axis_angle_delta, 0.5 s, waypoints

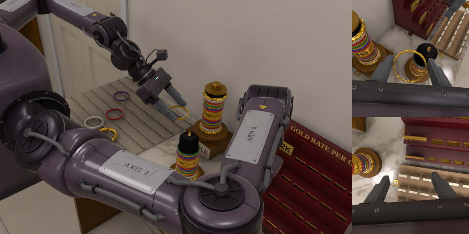R 474 -345 168, 19 20 -96, 21 -97 -16, 78. L 476 -76 215, 36 -67 -65, -88 -47 0, 64. Base. Camera -62 -659 797, 54 59 -61, 76 -65 5

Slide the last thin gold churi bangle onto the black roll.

right position: 0.0 0.0 0.0
left position: -1.4 -7.0 -0.9; rotation: -0.70 -0.71 0.01 0.6; gripper: 6.0
base: 0.0 0.0 0.0
